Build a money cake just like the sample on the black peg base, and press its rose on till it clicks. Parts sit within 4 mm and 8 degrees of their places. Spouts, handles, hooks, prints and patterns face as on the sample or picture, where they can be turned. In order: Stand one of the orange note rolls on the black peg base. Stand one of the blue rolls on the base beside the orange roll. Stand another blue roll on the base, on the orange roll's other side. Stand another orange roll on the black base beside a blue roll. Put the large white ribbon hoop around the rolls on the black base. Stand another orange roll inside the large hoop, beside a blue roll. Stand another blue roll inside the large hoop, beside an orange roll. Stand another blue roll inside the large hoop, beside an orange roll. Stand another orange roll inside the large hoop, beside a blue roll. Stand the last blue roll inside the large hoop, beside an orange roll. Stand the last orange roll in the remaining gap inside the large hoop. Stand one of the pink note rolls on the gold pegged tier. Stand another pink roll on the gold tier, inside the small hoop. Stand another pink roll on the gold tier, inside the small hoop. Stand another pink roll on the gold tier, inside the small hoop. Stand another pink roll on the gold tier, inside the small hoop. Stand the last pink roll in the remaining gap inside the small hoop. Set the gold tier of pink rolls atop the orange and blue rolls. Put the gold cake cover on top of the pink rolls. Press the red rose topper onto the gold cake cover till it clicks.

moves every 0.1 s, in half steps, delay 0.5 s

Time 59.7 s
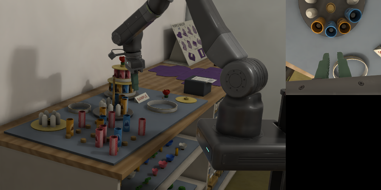C516 R498619681511599502479500598016e530494626

R533528527504576506500
R531528526505564504500
R530526524504546501500
R526522521504528501500
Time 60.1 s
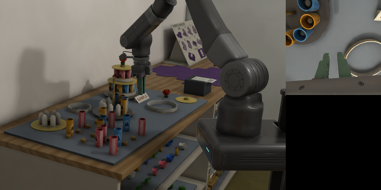C516 R505625687505600498543500590016e532498633

R517512513
R505502504500504500500
R500498500
hold
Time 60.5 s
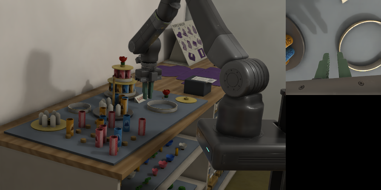C516 R511632693501600499583500555016e535501640

R501500498
R501512498
R499526497
R499530497
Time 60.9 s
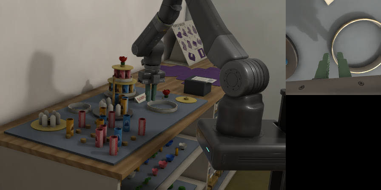C516 R514635696500600500588500547016e536503643

R501526498
R501514498
R501504498
hold
R503500499499498502484
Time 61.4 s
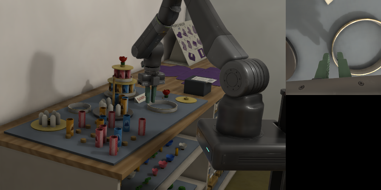C516 R514637696500600500588500548016e534504644

hold
R501498498
hold
hold
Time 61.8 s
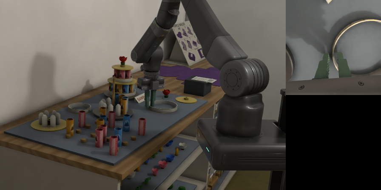C516 R514641696500600500588500548016e533507646

hold
hold
hold
R503486499
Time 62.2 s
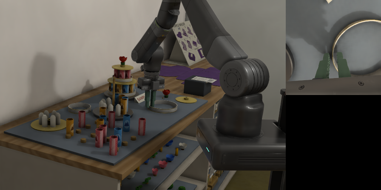C516 R514641696500600499587501548004e533507646

R503470499
R501448498
R499430497
R495414496
R492404493
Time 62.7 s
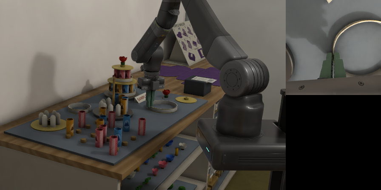C516 R514641696500600499587501548003e534506646

R486400491
R481402487
R474410484
R468422482
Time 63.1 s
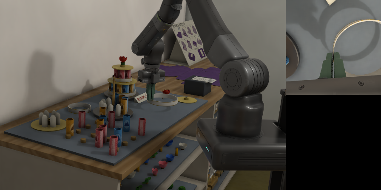C516 R514629695500600500587501548003e538498639

R465444479
R460462476
R454482474
R449494470
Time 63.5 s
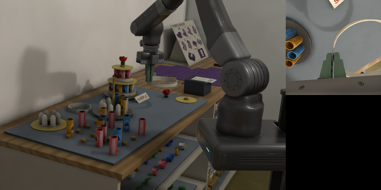C516 R511610694500600500588501548003e543490632

R444500466
R439498464
R437498464
R439498464
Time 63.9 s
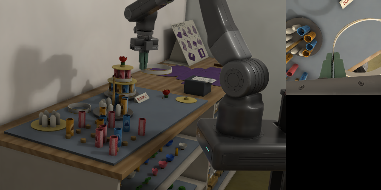C516 R502597689500600500587500548003e543486624

R444500466
R449500470
R454498474
R458498476
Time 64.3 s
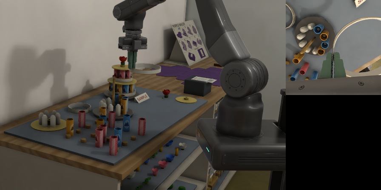C516 R491597683500600500588500548003e538487621

R464510476
R469524480
R476542485
R481556487
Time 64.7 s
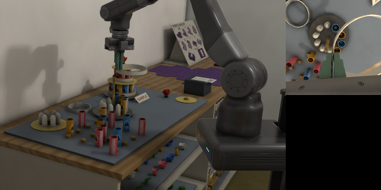C516 R478597676500600500587500548003e532490618

R486562491
R490558492502500501500
R496546494
R500530496
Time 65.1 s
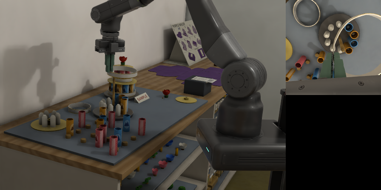C516 R469601671500600499587500548003e525494617

R501514498
hold
hold
R503498499
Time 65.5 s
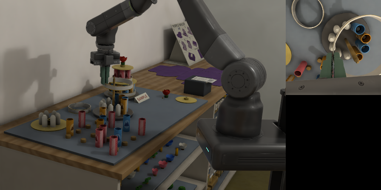C516 R466613669500600500588500548003e520498619

hold
R503506499
R504514500
R504518500
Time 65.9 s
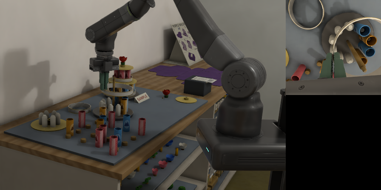C516 R465617669500600500587500548003e519500620

R504516500
R503510499
R503502499
hold
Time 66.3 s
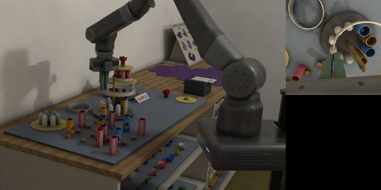C516 R465618669500600500587500548003e518500620

hold
hold
hold
hold
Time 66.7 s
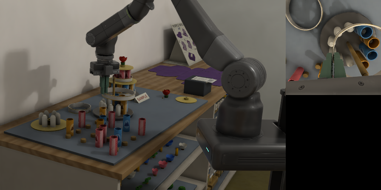C516 R466621669500600500587500548003e517502621

hold
hold
hold
hold
